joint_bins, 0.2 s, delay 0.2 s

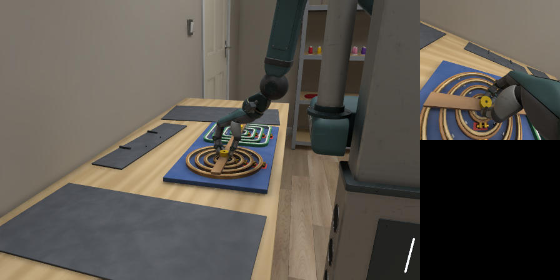R joints -81 33 139 -31 21, 103 429 51, -21 10 -97, 44 90 0, 18, tips 12 29 124, 22 65 126, 3 60 123. Torso joints 649. Base. Camera -752 250 400, 91 24 -34, 25 -97 0

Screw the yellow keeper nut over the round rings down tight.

128 128 128 128 128 95 130 124 128 127 129 128 129 134 130 128 128 128 128
